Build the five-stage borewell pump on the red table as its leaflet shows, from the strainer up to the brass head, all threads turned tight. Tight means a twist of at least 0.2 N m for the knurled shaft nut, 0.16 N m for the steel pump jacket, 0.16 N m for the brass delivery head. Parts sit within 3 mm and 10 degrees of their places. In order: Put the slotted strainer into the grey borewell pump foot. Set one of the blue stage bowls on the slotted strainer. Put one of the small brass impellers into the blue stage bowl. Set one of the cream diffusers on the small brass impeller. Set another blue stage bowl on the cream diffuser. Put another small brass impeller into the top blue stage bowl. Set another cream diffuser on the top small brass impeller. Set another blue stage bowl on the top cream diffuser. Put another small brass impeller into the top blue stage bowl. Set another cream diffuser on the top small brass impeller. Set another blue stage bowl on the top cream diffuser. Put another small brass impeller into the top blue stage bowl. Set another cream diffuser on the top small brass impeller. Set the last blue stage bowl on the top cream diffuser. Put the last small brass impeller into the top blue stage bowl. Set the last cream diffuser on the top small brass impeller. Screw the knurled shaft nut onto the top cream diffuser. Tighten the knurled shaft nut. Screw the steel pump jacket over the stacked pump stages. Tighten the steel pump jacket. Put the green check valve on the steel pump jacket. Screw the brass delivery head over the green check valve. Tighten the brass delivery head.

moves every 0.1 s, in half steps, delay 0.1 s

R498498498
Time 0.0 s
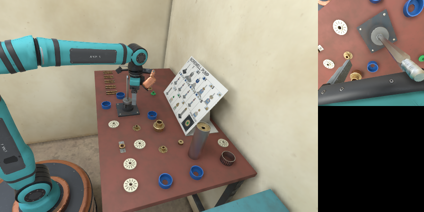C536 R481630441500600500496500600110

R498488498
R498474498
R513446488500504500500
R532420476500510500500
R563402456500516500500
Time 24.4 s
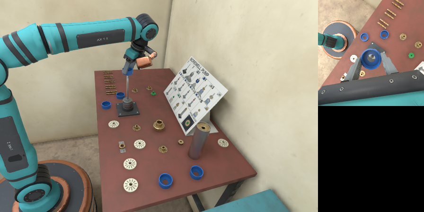C536 R470596450466593514539500592051

R497552497
R497574497
R498590498
R498598498
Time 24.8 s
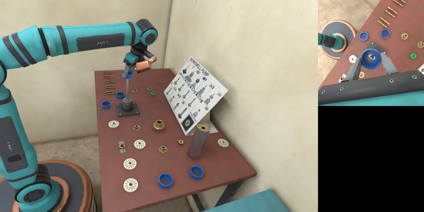C536 R470602450466593514539500592051

R498600498
R498600500
R498600500
R498596498
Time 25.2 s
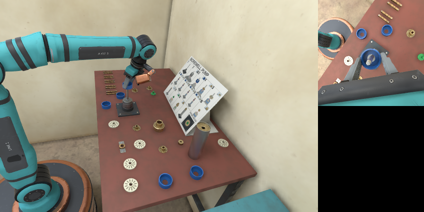C536 R470618450465593514539500592051

R498580498
R498562498
R497542497
R497530497
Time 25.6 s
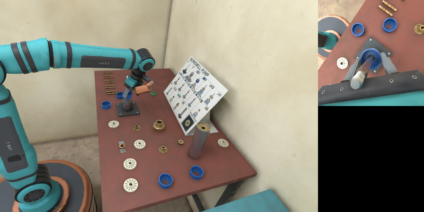C536 R470631450465593514539500592051

hold
R498508498
hold
hold
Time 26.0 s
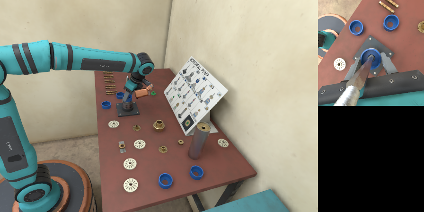C536 R470636450466593514539500592051

hold
R498496500500500500515
hold
hold
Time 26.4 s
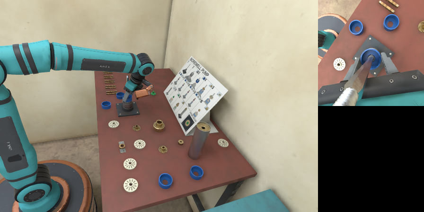C536 R470636450466593514539500592064

R498498498
hold
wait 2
R498482498
R502464498
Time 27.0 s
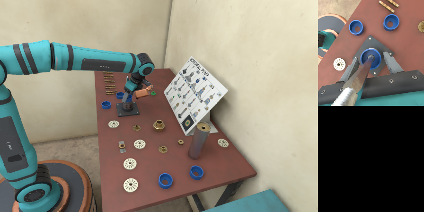C536 R470636450466593514539500592066

R521438498500502500500
R549422502502506500500
R592430508502512502500
R631448519502516502500
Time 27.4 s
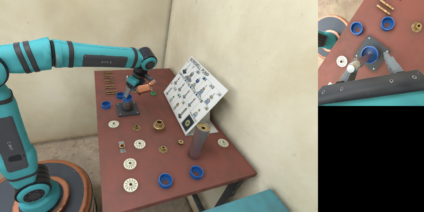C536 R474628450466593515540500592066

R654472534502520502500
R663488550502524502494
R654502573502528502500
R641512594502530502486
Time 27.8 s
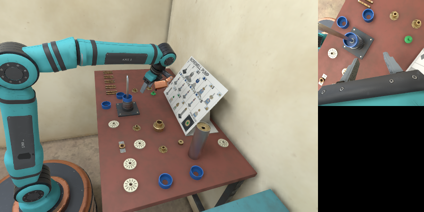C536 R497623456466592519550500587060

R611522621502530502500
R579530642502530500492
R537538658502530500500
R500542666504530501500
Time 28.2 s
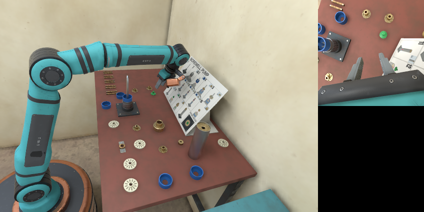C536 R514626475469592524563501578043

R466546665504530501500
R443546657504528501500
R425548645504524501500
R420550630504520501497
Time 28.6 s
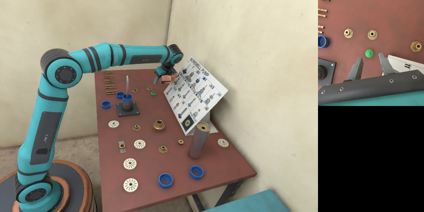C536 R510634500472591530574500567043

R431548600504516501500
R448542568
R468528536502506500500
hold
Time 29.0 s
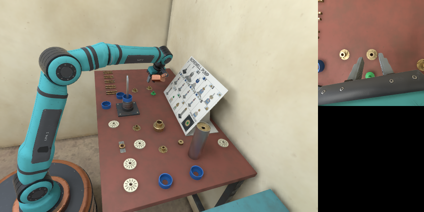C536 R500641515474591533579500561040

hold
hold
hold
hold
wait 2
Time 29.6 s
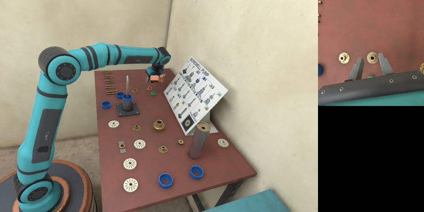C536 R498642516475591534580500561040

R498510498
R498526500
R496546499
R496556499
R497552497
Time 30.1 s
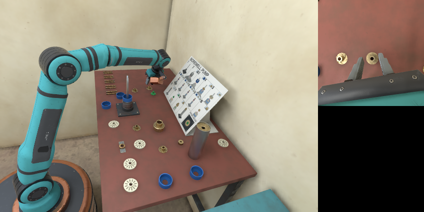C536 R498647516474591534580500561040

R498538498
R498522498
hold
hold
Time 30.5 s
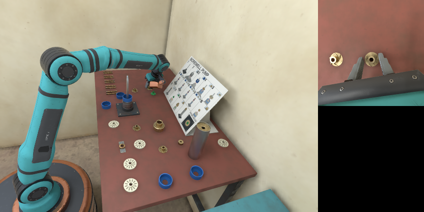C536 R498654516474591534580500561040

hold
R498496498500500500473
hold
hold
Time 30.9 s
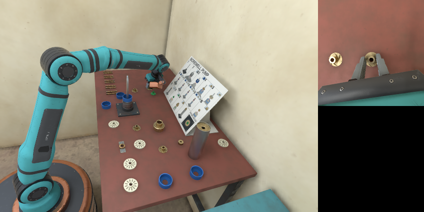C536 R498654516474591534580500561019

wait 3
R497480497
R495462495
R490426481500502500500
R483398466
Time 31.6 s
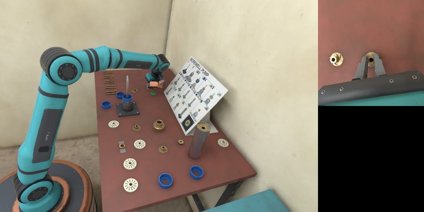C536 R498652516474591534580500561018

R474372441500504500500
R466360423500504500500
R457360407500506500500
R453364398500506500500
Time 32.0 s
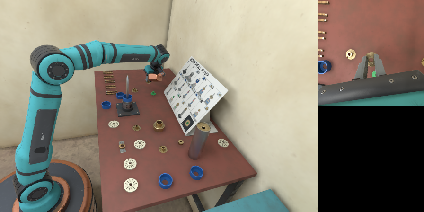C536 R496638511475591534580500559018

R448370390500508500500
R446376384500508500500
R443384377500508500500
R438392370500506500500
